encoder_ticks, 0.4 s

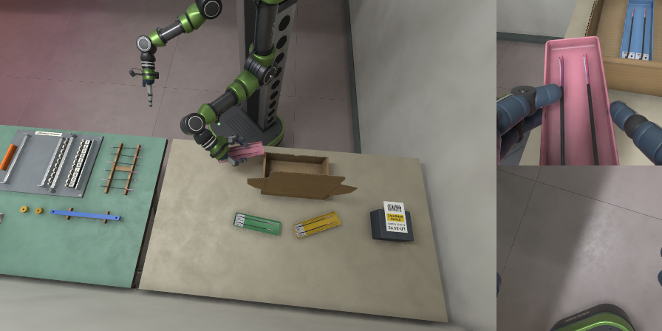R joints 17 -14 91 55 -62 63, 458 -238 -21, 44 -2 -90, -32 -94 -14, 126, tips 0 -75 146, 12 74 147, -12 74 147. L joints 6 -4 101 127 98 18, 322 392 127, -68 35 -65, 58 80 -18, 44, tips 0 32 145, 12 -23 145, -12 -35 147. Torso joints 696. Base. Camera 547 710 995, -22 -28 -94, -77 64 -1
2246,1885,3085,2675,1343,2767,126,0,-75,146,12,74,147,-12,74,147,2116,1999,3199,3493,3164,2255,44,0,32,145,12,-23,145,-12,-35,147,696,0,0,2048

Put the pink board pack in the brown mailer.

2245,1886,3084,2674,1343,2767,126,0,-75,146,12,74,147,-12,74,147,2343,1920,3298,3525,2979,2088,30,0,27,144,12,-26,145,-12,-26,145,696,0,0,2048
